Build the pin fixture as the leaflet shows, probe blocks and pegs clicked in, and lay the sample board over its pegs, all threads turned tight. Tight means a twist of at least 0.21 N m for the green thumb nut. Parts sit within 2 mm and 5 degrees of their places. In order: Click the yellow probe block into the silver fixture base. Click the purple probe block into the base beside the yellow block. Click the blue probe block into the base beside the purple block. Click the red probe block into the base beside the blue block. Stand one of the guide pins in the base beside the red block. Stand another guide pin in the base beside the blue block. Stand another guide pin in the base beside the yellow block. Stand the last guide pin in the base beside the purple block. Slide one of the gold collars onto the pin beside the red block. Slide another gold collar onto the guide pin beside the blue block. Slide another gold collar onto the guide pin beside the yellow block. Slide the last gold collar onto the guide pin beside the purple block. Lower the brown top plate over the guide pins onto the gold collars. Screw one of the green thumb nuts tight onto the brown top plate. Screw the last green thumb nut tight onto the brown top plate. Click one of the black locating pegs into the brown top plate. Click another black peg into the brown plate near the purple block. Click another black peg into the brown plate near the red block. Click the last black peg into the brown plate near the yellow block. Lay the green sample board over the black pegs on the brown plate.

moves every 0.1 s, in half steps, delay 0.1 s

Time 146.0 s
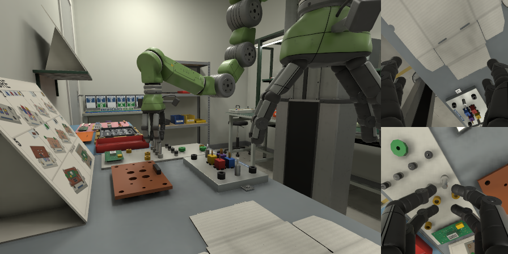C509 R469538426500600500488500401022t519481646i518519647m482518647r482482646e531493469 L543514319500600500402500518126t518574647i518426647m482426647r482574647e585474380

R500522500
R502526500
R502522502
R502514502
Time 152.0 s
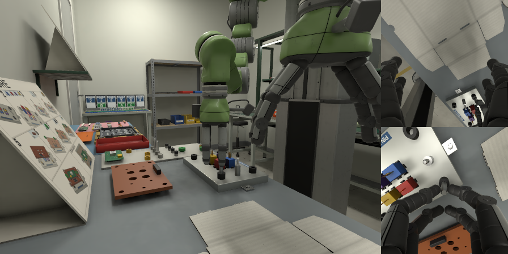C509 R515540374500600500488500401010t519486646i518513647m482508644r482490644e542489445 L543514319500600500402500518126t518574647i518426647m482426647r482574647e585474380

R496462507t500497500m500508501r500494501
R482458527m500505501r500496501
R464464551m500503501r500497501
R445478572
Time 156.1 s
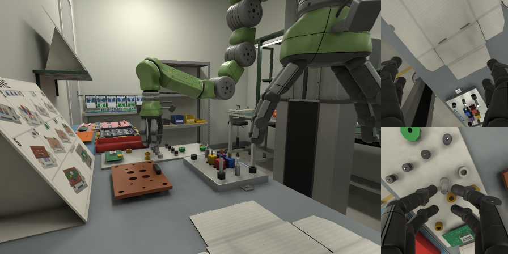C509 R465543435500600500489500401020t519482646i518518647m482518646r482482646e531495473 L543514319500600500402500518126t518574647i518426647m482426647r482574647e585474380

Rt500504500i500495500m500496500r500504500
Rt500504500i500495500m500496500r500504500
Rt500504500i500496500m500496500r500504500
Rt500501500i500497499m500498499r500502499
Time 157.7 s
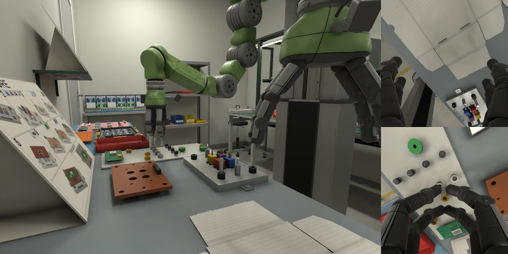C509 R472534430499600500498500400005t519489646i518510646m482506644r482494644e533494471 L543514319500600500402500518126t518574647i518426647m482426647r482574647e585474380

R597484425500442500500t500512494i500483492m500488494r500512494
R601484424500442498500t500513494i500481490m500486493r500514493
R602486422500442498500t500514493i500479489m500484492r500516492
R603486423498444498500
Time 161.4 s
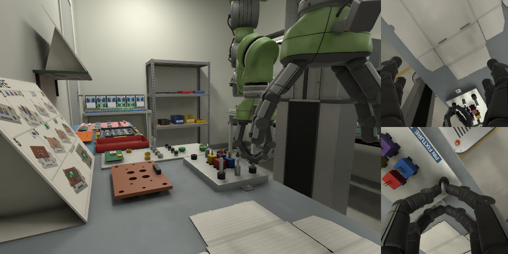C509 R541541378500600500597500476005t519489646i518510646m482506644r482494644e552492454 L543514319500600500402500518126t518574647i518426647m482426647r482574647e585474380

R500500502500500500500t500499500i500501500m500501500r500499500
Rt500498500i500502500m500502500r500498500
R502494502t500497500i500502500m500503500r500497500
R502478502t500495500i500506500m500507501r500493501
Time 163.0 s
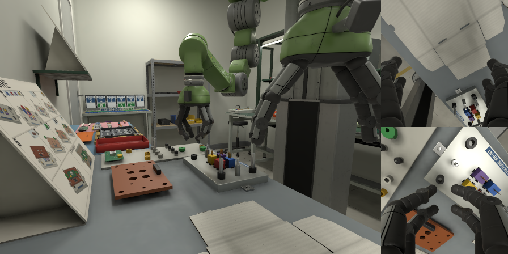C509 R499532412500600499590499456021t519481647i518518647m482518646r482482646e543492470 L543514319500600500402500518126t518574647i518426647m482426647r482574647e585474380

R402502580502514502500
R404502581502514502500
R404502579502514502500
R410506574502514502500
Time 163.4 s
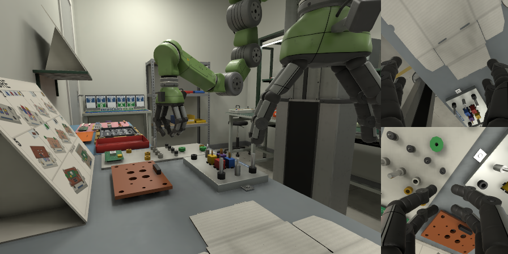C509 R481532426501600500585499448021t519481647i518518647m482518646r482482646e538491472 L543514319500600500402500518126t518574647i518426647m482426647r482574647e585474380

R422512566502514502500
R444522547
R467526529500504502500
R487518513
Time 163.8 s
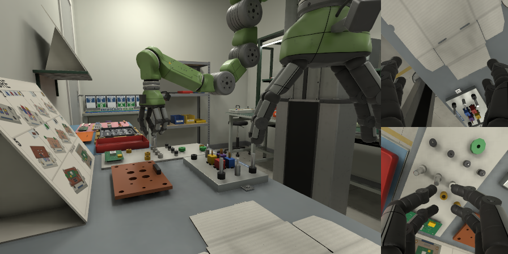C509 R465535438501600500581500441021t519481647i518518647m482518646r482482646e531491474 L543514319500600500402500518126t518574647i518426647m482426647r482574647e585474380

hold
hold
hold
hold
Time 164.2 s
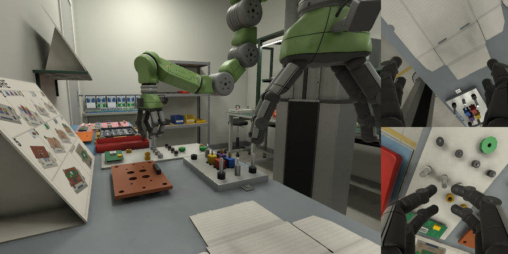C509 R463537440500600500580500441021t519481647i518518647m482518646r482482646e531491474 L543514319500600500402500518126t518574647i518426647m482426647r482574647e585474380

R502512502
R502524502
R502528502
R502524500
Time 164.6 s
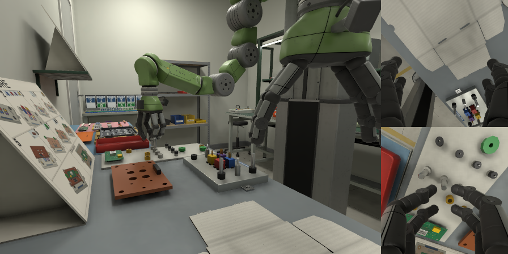C509 R463541440500600500580500441021t519481647i518518647m482518646r482482646e531492474 L543514319500600500402500518126t518574647i518426647m482426647r482574647e585474380

R502514500
R502506500500500500500
R500498502
hold
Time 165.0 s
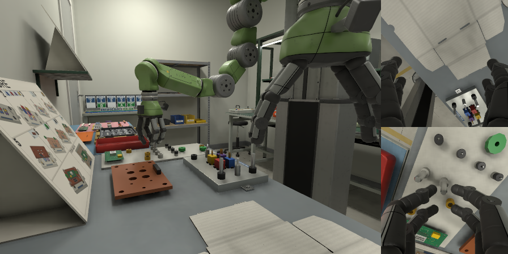C509 R463544440500600500580500441021t519481647i518518647m482518646r482482646e531493474 L543514319500600500402500518126t518574647i518426647m482426647r482574647e585474380

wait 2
Rt500506499i500495500m500496500r500505500
hold
Rt500506500i500495500r500505500
Rt500504500i500495500m500496500r500505500
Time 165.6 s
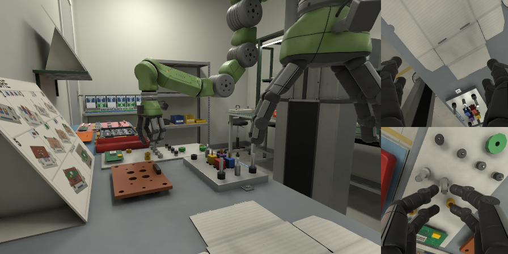C509 R463543440500600500580500441013t519486646i518515647m482516646r482485647e531493474 L543514319500600500402500518126t518574647i518426647m482426647r482574647e585474380

Rt500503500m500496500r500504500
Rt500501500i500499500
Rt500505498i500492497m500494498r500507497
Rt500511495i500483492m500487494r500514493
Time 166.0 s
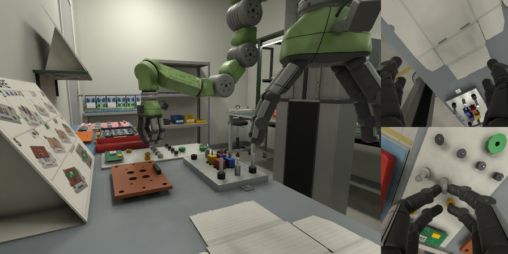C509 R463543440500600500580500441008t519488647i518512647m482511646r482489647e531493474 L543514319500600500402500518126t518574647i518426647m482426647r482574647e585474380

Rt500516492i500477488m500481490r500520489
Rr500516492
R502492500t500516493i500478489
R502478500r500515492
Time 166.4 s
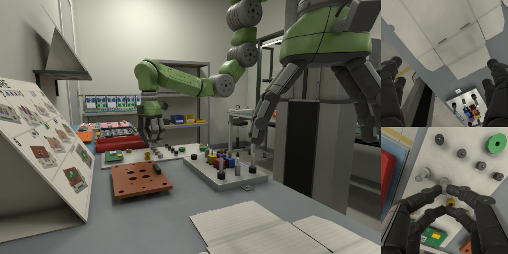C509 R463543440500600500580500441004t519490646i518510646m482506644r482496643e531493474 L543514319500600500402500518126t518574647i518426647m482426647r482574647e585474380

R507466497t500511495i500485493m500491496r500509496
R512460492t500507497i500490496m500497499r500503499
R530462478
R550466458i500489496m500495498r500505498
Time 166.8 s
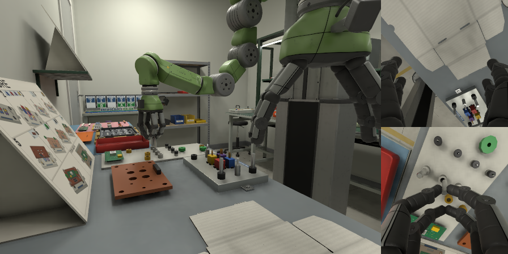C509 R464538439500600500580500441005t519490646i518511646m482507644r482495644e531492474 L543514319500600500402500518126t518574647i518426647m482426647r482574647e585474380

R570474444t500509496i500486494m500492497r500507497
R578480434t500511495i500484493m500490495r500509495
R585486431t500512495i500482492m500489495r500511495
R586488429t500513494i500480491m500487494r500513494
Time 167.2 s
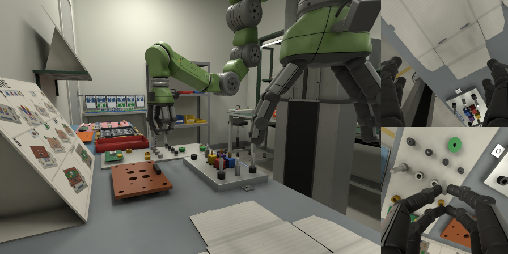C509 R477532428499600500580501441005t519490646i518511646m482507644r482495644e537491472 L543514319500600500402500518126t518574647i518426647m482426647r482574647e585474380

R583490433t500514493i500479490m500486493r500514493
R578494434i500480490r500513493
R566504445t500513494i500481491m500487494r500512494
R548518462
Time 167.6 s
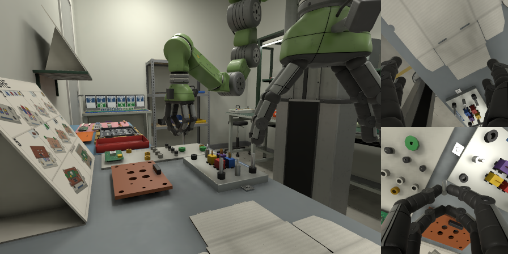C509 R495530412499600500580501441004t519490646i518511646m482507644r482496644e543492468 L543514319500600500402500518126t518574647i518426647m482426647r482574647e585474380

R527528479
R512528492t500511495i500483492m500490495r500510495
R504520499t500510495i500485493m500492496r500508496
Rt500506498i500491497m500497499r500502499
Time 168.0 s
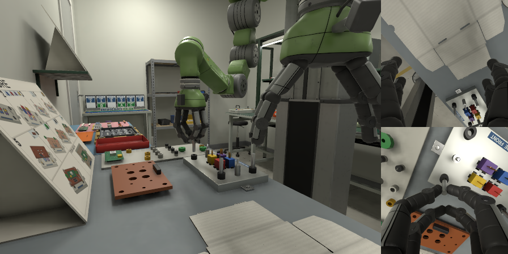C509 R500536408500600500580500441004t519490646i518511646m482507644r482496644e544494468 L543514319500600500402500518126t518574647i518426647m482426647r482574647e585474380

Rt500505498i500492497m500498499
Rt500506498i500491497m500497499
hold
Ri500491496m500497499
hold
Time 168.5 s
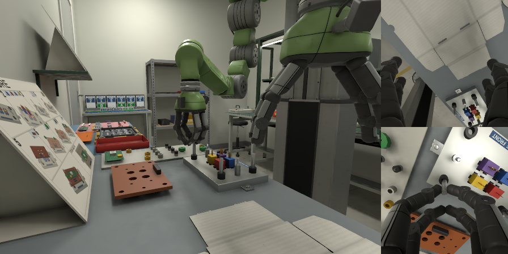C509 R500536408500600500580500441005t519490647i518511647m482508645r482495644e544494468 L543514319500600500402500518126t518574647i518426647m482426647r482574647e585474380

Rt500506498i500492497m500498499r500502500
Ri500493497
R501500504t500505497m500499499r500501499
R499500506t500505498i500494498m500499500
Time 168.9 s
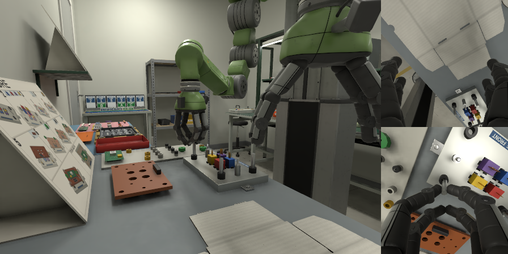C509 R500536408500600500580500441006t519490647i518511647m482508645r482494645e544494468 L543514319500600500402500518126t518574647i518426647m482426647r482574647e585474380

R499502506t500504498i500494498m500499500r500499500
R501508504t500506498i500492497m500497499r500502499
R502508502i500491496m500496498r500503499
R502504502t500507497i500490496r500504498
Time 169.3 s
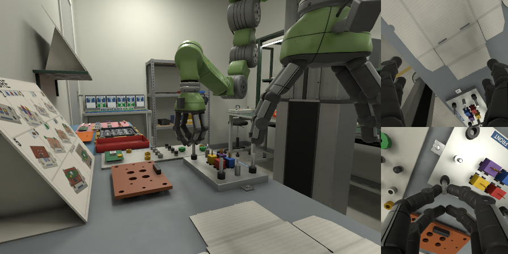C509 R500538409500600500580500441006t519490647i518511647m482508645r482494644e544495469 L543514319500600500402500518126t518574647i518426647m482426647r482574647e585474380

Rm500497499r500504499
Ri500491497r500503499
hold
R500504502
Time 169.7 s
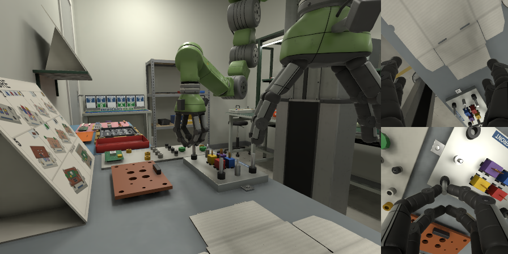C509 R500538409500600500580500441005t519490646i518511647m482508645r482494644e544495469 L543514319500600500402500518126t518574647i518426647m482426647r482574647e585474380

R500512502t500505498m500498499
R502514502i500491497r500502499
R502508502i500492497
hold
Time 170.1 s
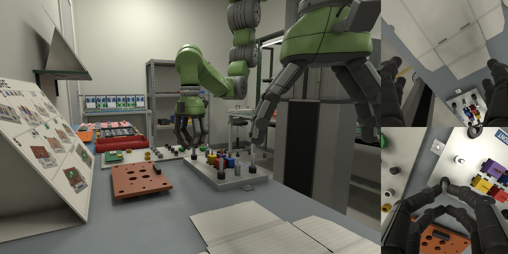C509 R500540409500600500580500441005t519490647i518511647m482508645r482494644e544496469 L543514319500600500402500518126t518574647i518426647m482426647r482574647e585474380

hold
R502498502500502500500t500504499i500494498m500499500r500501500
Rt500501500i500498500
Rt500499500i500501500m500501500r500499500
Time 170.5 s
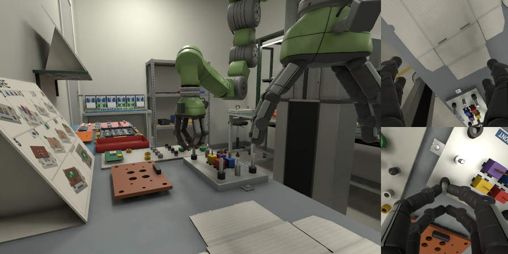C509 R500540409500600500580500440006t519490647i518511647m482508645r482494644e544496469 L543514319500600500402500518126t518574647i518426647m482426647r482574647e585474380

R500500502500498500500i500501500m500501500r500499500
Rt500498500i500502500m500502500r500498500
R502496502500502500500t500498500i500502500m500503500r500497500
R502478502t500494499i500505499m500507500r500493500
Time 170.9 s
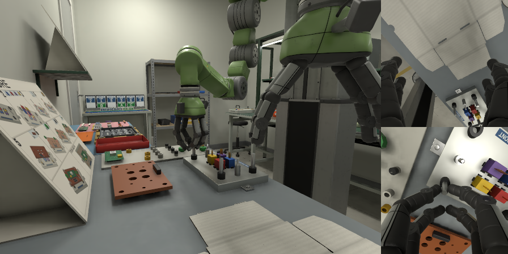C509 R500540408500600500580500440009t519488647i518513647m482509645r482493645e544496469 L543514319500600500402500518126t518574647i518426647m482426647r482574647e585474380

R496460507i500505499m500507501r500492501
R476456525t500496500r500492502
R454466549m500504501
R433480569r500497501
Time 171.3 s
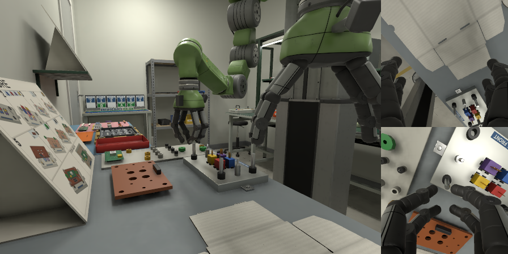C509 R498534410500600500580500440020t519482646i518518646m482516646r482485646e543494469 L543514319500600500402500518126t518574647i518426647m482426647r482574647e585474380

R422492581500498500500r500498500
R417500586
R417502586r500499500
R418502584
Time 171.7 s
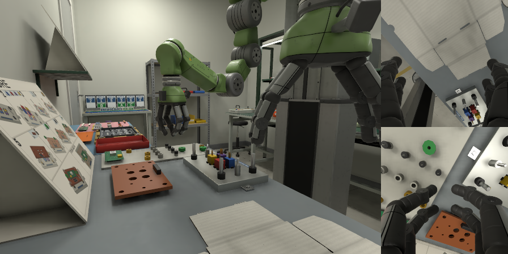C509 R483532426501600499580499440021t519482647i518519646m482518646r482482646e540492473 L543514319500600500402500518126t518574647i518426647m482426647r482574647e585474380

R418502584
R423508579
R433514569
R454524549
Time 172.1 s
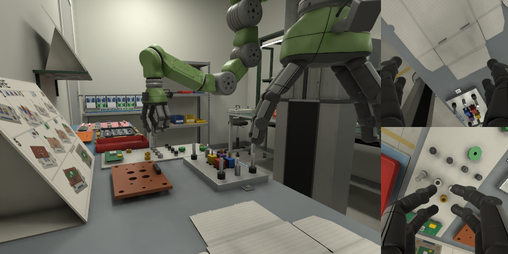C509 R464533444501600499580499440021t519482647i518519646m482518646r482482646e531491476 L543514319500600500402500518126t518574647i518426647m482426647r482574647e585474380

R473526529
R489518512
R497504503
hold
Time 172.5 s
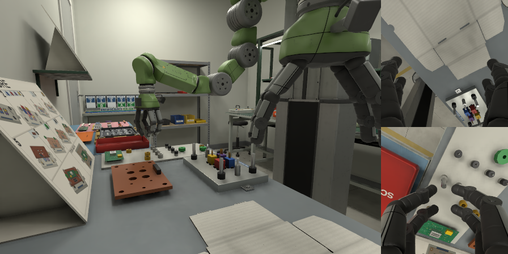C509 R459538449501600500580499440021t519482647i518519646m482518646r482482646e529491477 L542514319500600500402500518126t518574647i518426647m482426647r482574647e585474380

hold
hold
R502512502
R502524500
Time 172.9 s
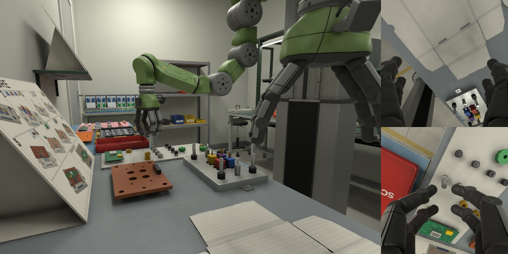C509 R459538449500600500580500440021t519482647i518519646m482518646r482482646e529491477 L543514319500600500402500518126t518574647i518426647m482426647r482574647e585474380

R502528500
R502524500
R502514502
hold
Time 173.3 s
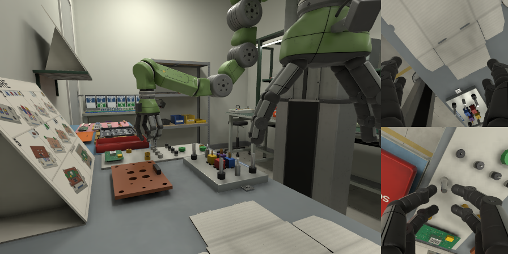C509 R459543449500600500580500440021t519482647i518519646m482518646r482482646e530493477 L543514319500600500402500518126t518574647i518426647m482426647r482574647e585474380

hold
hold
R500498500
hold
hold
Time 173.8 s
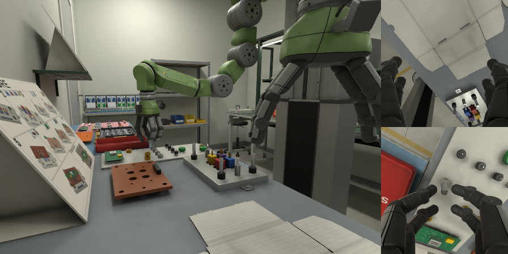C509 R459543449500600500580500440021t519482647i518519646m482518646r482482646e530493477 L543514319500600500402500518126t518574647i518426647m482426647r482574647e585474380

hold
Rt500506499i500495500m500496500r500504500
Rt500506499
Rt500505500r500505500
Rt500504500i500495500m500496500r500505500
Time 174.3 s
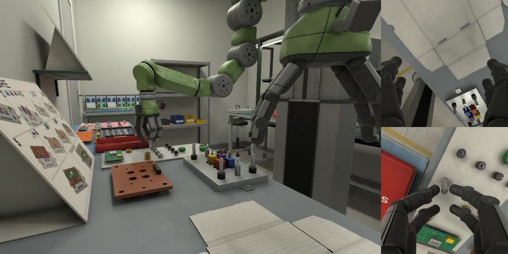C509 R459543449500600500580500440012t519487646i518515646m482515646r482485646e530493477 L543514319500600500402500518126t518574647i518426647m482426647r482574647e585474380

Ri500495500m500496500r500505500
Rt500502500
Rt500503499i500495498m500496499r500504498
Rt500510496i500487494m500489495r500512494
